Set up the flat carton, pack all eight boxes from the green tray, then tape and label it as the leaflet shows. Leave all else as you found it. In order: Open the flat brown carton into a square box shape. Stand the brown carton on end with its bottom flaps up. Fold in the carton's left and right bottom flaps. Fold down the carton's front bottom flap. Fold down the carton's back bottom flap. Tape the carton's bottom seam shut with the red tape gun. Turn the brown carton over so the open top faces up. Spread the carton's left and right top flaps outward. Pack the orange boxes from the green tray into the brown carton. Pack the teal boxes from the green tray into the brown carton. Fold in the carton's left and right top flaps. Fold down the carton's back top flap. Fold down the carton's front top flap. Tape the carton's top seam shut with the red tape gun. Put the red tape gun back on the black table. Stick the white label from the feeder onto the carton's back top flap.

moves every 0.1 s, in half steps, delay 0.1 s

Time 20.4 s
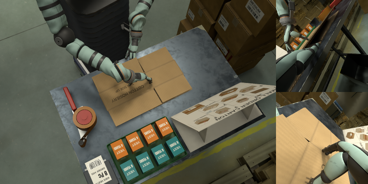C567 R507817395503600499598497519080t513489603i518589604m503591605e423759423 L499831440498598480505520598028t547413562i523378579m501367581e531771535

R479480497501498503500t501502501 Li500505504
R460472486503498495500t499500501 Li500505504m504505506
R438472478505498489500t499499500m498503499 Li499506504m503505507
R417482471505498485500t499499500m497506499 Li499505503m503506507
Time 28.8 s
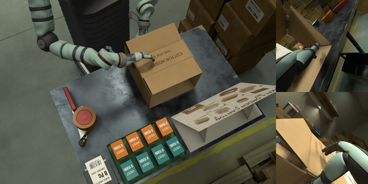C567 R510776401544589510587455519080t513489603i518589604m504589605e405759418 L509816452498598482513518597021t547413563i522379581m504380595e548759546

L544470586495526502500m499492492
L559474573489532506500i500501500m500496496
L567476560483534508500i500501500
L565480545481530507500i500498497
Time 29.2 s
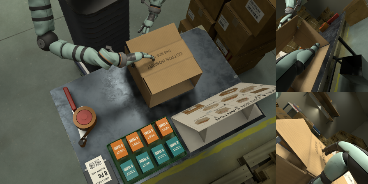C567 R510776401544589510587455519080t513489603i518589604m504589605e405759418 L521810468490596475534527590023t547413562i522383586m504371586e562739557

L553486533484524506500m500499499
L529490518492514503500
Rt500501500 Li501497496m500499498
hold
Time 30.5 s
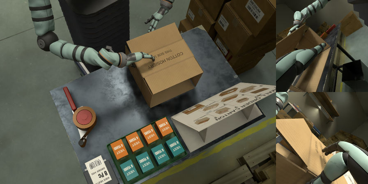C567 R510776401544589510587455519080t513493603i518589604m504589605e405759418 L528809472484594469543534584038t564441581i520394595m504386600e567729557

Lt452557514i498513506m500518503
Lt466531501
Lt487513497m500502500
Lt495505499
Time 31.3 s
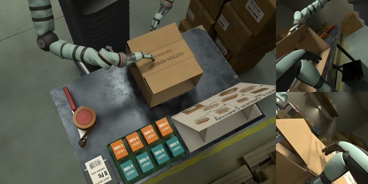C567 R510776401544589510587455519080t514494603i518589604m504589605e405759418 L528809472484594469543534584081t513511603i518411604m503410605e567729557

L503494499491508491500t500488501i500517501m500512500
L507492499485512484500t500488500m500512500
L507492499480514477500t499488500i500511500m500512500
L510490498476516476500t499488500i500512500m500512500
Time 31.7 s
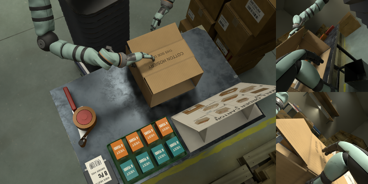C567 R510776401544589510587455519080t514494603i518589604m504589605e405759418 L530808472489593464550536579064t513500605i518426605m503421605e567730558

L510490498476518476500t500487500i500506500m500512500
L510490498477518474500t500494500i500505500m500511500
L512492499477518474500t500496500i500504500m500505500
L512492499477518474500t500497500m500504500
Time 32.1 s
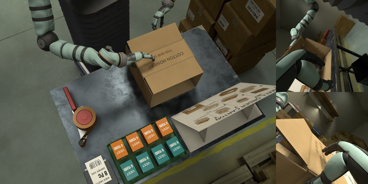C567 R510776401544589510587455519080t514494603i518589604m504589605e405759418 L533806470501585447569538562038t513486604i518435605m503436605e564732562

Rt500501500 L510490498477518474500t500501500i500501500m500501500
L510492498478518477500t501490498i500506499m500504499
L512492497476518476500t500498500i501500500m500501500
L512492497477518474500t500492499i500505499m500503499
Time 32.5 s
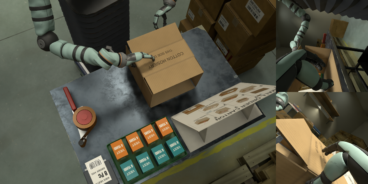C567 R510776401544589510587455519080t514495603i518589604m504589605e405759418 L536804469508573432583533545029t513482604i518440605m504439605e562734565

L512492499477518474500t500502501i500498501m500499501
L512492499477518474500m500499500
L512492497477518474500
L512492497476518476500t500502500m500499500
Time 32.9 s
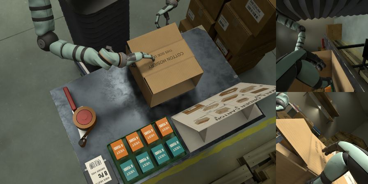C567 R510776401544589510587455519080t514495603i518589604m504589605e405759418 L539803468511558419594521527030t513482605i518439606m504439605e561735566

L512492497478518477500i500499500
L511494494478518477500
L514498489480516477500
L515504487484512482500
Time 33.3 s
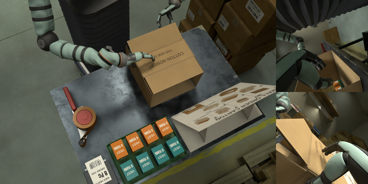C567 R510776401544589510587455519080t514495603i518589604m504589605e405759418 L542801467508543410599509513032t513483604i518439606m504438605e560737565

Rt499500500 L513510482490508489500
L509510484494504493500
Rt499499501
Rt500497501
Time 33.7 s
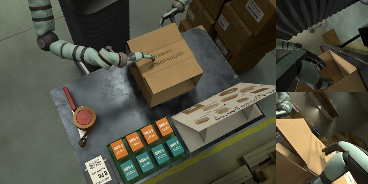C567 R510776401544589510587455519080t513494603i518589604m504589605e405759418 L545803463505534406600500505032t513483604i518438606m504438605e559741561

Rt500497500
Rt500497500
hold
hold
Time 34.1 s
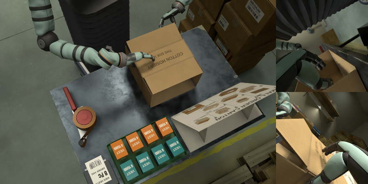C567 R510776401544589510587455519080t513491603i518589604m504589605e405759418 L545803463505534406600500506032t513483604i518438606m504438605e559741561

hold
L510498493505500489500t500498500i500503500m500502500
L518498484509500480500t500495500i500506500m500505500
L521496472508500484500i500506500
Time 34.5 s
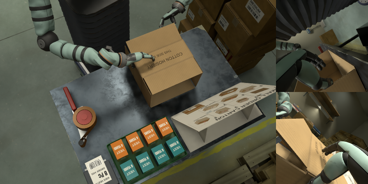C567 R510776401544589510587455519080t512489603i518589604m504589605e405759418 L547804462507536407600494506030t513482604i518440606m504439605e561739560

L522496462504500491500t500495500i500506500m500505500
L523496455t500496500i500507500m500505500
L520496456t500496500i500506500m500505500
L514496469t500496500i500503500m500505500
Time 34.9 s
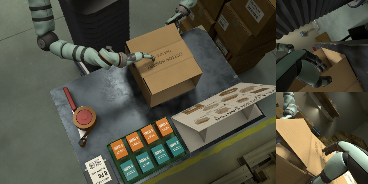C567 R510776401544589510587455519080t513489603i518589604m504589605e405759418 L552803454509538408599488505017t513477604i518448606m504446605e564739551

L505496485t500496500i500500499m500505500
L500496496t500496500m500505500
Lt500495500m500505500
Lt500495500i500499500m500505500
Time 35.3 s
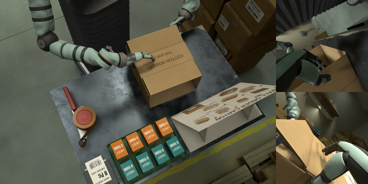C567 R510776401544589510587455519080t513489603i518589604m504589605e405759418 L554803450510538408599488505010t513473605i518449605m504451605e564739549

Lt500495500m500505500
L498498499t500495500m500505500
L498500499t499495500m500501500
L497500501t501489495i500506498m500504497
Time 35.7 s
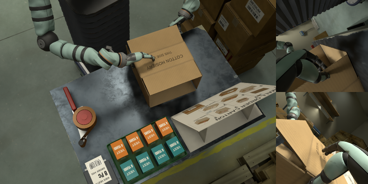C567 R510776401544589510587455519080t513489603i518589604m504589605e405759418 L554803450510538408599488505004t513468605i518448605m503455606e564739549

L499502502t503477489i499514495m501508495
Lt505470482i499519491m501513492
Lt504473484m501514492
Li500517492m501515492
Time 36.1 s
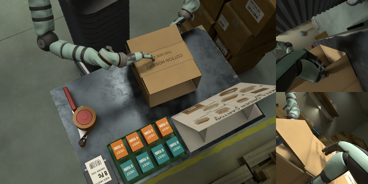C567 R510776401544589510587455519080t513489603i518589604m504589605e405759418 L554804450510538408599488505000t513464603i517452604m504455606e564740549

hold
hold
hold
R476486504495498497500t500510501i500495501m500494500
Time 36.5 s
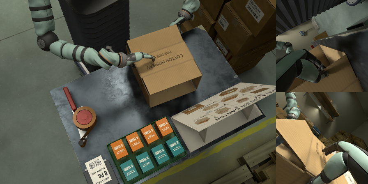C567 R510776401544589510587455519080t513489603i518589604m504589605e405759418 L554804450510538408599488505000t512464603i515453604m501455606e564740549

R453476511486498496500t500516501i500489501m500488500
R439476527478496494500t500515501i500488501m500487501
R436480543470494493500t500512500i500489500m500487500
R441490561465492490500t500513500i500489500m500488500
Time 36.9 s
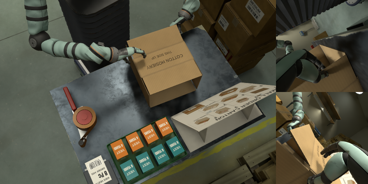C567 R498771406548588496585455529058t513506605i518576606m504576606e391760421 L554804450510538408599488505000t512464603i515453604m501455606e564740549

R449502578460490491500t500511500i500489500m500488500
R452508586458490490500t500506500i500489500m500493500
R454510585458490490500t500503500i500495500m500495500
R461520575460490491500t500499500i500499500m500499500
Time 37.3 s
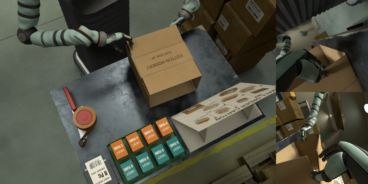C567 R489772421554581476580460545037t513515605i518565606m504565605e380763430 L554804450510538408599488505000t512464603i515453604m501455606e564740549

R471534564460490491500t501509498i500494499m500496499
R486556544460490491500t502521495i500486497m500492498e466506546
R500574529460490491500t503529491i499481495m500489497e481504533
R505572518467492491500t499494502i500503501m500500501e494510532
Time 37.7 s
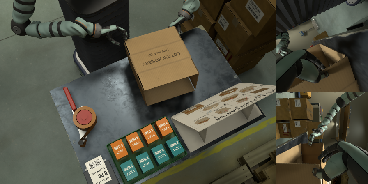C567 R485784433563563455572473564009t514532601i517552603m504557604e369766444 L554804450510538408599488505000t512464603i515453604m501456606e564740549

R507558510477494494500t498485504e504512530 Lt504474485m503515491
R505532504487498499500
R499508502496500500500
R497498501
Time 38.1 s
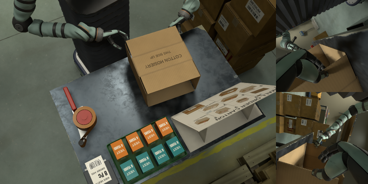C567 R486792434566556450570478568029t512519605i517561606m504561605e370768449 L554804450510538408599488505000t512464603i515453604m503455606e564740549

hold
hold
hold
R512496497497502507500t500506500i500494500m500495500
R524494491494506513500
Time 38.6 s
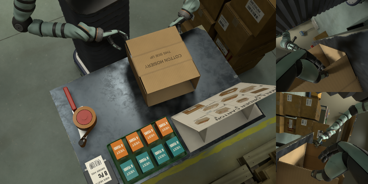C567 R487792434565557449571481568029t512518605i518560606m504560605e372769450 L554804450510538408599488505000t512464603i515453604m503455606e564740549

R522494475498506510500t500506500i500493500m500495500
R518494462t500505500i500493500m500494500
R515496458499500502500t500505500i500493500m500495500
R511498461t500505500i500493500m500494500
